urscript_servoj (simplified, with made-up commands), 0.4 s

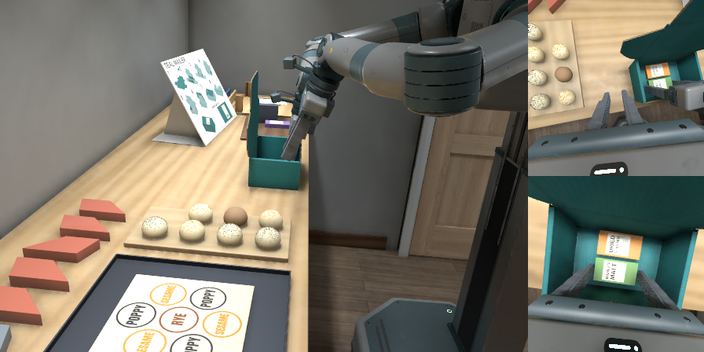R joints 71 17 -94 103 -122 85 -90, 569 -2 19, 20 -1 -98, -2 -100 0, 104. L joints 78 51 -87 126 63 -74 75, 567 194 139, 33 -18 -93, -6 -98 17, 28. Torso joints 776. Base. Camera 582 1232 489, 4 -93 -37, -100 -6 5
right: servoj([1.2450, 0.2982, -1.6433, 1.7987, -2.1249, 1.4786, -1.5779])
right: rq_move(49)
left: servoj([1.3611, 0.8976, -1.5236, 2.2036, 1.1007, -1.2933, 1.3155])
left: rq_move(200)
set_torso([0.776])
set_base([0.000, 0.000, 0.0000])

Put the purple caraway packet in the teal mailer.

right: servoj([1.2678, 0.3031, -1.6292, 1.8216, -2.0998, 1.5002, -1.5716])
set_base([0.000, 0.000, 0.0001])
